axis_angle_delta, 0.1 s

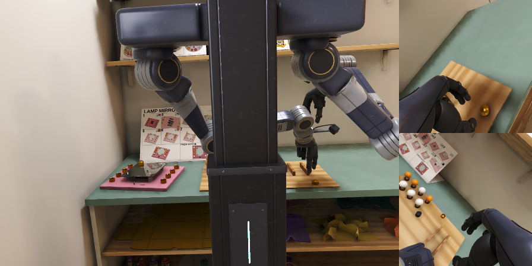R 417 -312 254, 14 4 -99, 96 26 14, 50, tips 15 14 124, 24 79 126, 6 79 125, -10 41 66, -22 39 60. L 358 -290 71, 0 0 -100, -90 44 0, 34, tips 15 -23 124, 23 -71 125, 7 -72 125, -10 -40 66, -21 -39 60. Base. Camera -778 53 460, 98 6 -20, 5 -100 -6

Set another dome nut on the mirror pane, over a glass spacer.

right position: 0.0 0.0 0.0; gripper: 5.0; thumb: 0.0 0.0 0.0; index: 0.1 0.0 0.0; ring: 0.0 0.0 0.0; little: 0.0 0.0 0.0
left position: -0.6 -1.8 0.0; rotation: -0.95 -0.21 -0.22 0.4; thumb: 0.0 0.0 0.0; index: 0.0 -0.1 0.0; middle: 0.0 0.0 0.0; ring: 0.0 0.0 0.0; little: 0.0 0.0 0.0
base: 0.0 0.0 0.0
